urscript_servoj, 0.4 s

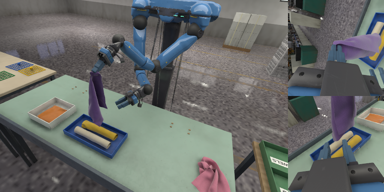R joints -36 12 85 -70 -76 79, 596 -87 233, 77 -56 -31, -59 -80 -1, 34. L joints -43 44 88 -27 -82 -56, 659 -184 476, 81 -15 -57, -58 -7 -81, 3. Torso joints 789. Base. Camera 1186 326 824, -75 -31 -58, -43 90 8
servoj([-0.6366, 0.2012, 1.4754, -1.2164, -1.3213, 1.3814]) # right
rq_move(164) # right
servoj([-0.7451, 0.7696, 1.5290, -0.4627, -1.4258, -0.9769]) # left
rq_move(247) # left
set_torso([0.789])
set_base([0.000, 0.000, 0.0000])

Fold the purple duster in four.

servoj([-0.5947, 0.2793, 1.3596, -1.2712, -1.4629, 1.4690]) # right
rq_move(156) # right
servoj([-0.7939, 0.8295, 1.4019, -0.5029, -1.3824, -0.9126]) # left
rq_move(248) # left
set_base([0.000, 0.000, -0.0001])
